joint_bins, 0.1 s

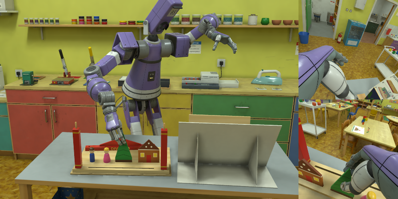R joints 68 58 -54 64 -112 37 -141, 613 -445 136, 18 33 -93, 88 -48 0, 23, tips 15 28 125, 24 66 125, 6 66 126, -10 41 66. L joints 15 121 28 135 67 -64 146, 477 245 513, 64 -40 -65, -53 -85 0, 96, tips 15 12 123, 21 -106 124, 4 -106 125, -13 -107 122. Torso joints 475. Base. Camera 1861 -939 704, -86 44 -27, 45 89 0

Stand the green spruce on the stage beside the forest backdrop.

127 127 128 126 128 127 127 63 128 128 128 128 128 128 128 128 128 128 128 128 128 128 128 128 128 128 128 255 128 128 128 128 128 128 128 128 128 128 128 128 128 128 128 128
